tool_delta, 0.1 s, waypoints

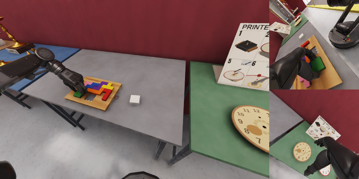R 402 105 49, 0 100 0, 29 0 96, 96, tips 15 -12 123, 21 106 124, 4 106 125, -13 107 122, -28 104 102. L -346 406 381, 0 100 1, -94 0 34, 44, tips 15 -16 124, 24 -75 126, 6 -75 126, -10 -43 56, -22 -42 50. Base. Head 17 33. Camera 1198, -5 73 68, 100 7 0

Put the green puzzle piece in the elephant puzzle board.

R500500500500500500500 L500500500500500500504t500502500i500498500m500498500r500500500l500500500 B500500500 E498498
